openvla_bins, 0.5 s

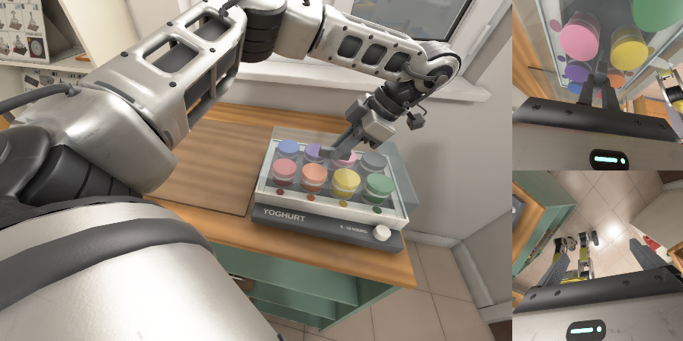R 395 184 44, 0 70 71, 70 51 -50, 110. L 186 -46 470, -42 57 71, -23 69 -68, 16. Base. Head 46 45. Camera 445, 0 -70 -71

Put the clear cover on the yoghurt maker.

128 128 128 128 128 128 255 128 131 131 128 128 128 16 128 128 128 128 128
